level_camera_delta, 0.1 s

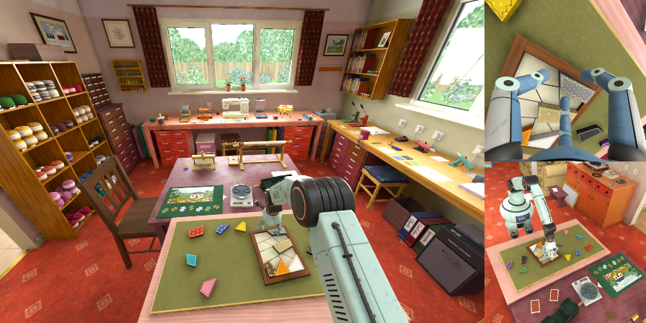R 138 729 610, 2 98 21, 96 -8 25, 54, tips 0 -35 146, 30 18 147, -30 17 147. Base. Head -6 30. Camera 794, 0 50 87, 100 0 0

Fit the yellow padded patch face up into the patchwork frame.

R482496504509515507501t500500500i500500500m500500500
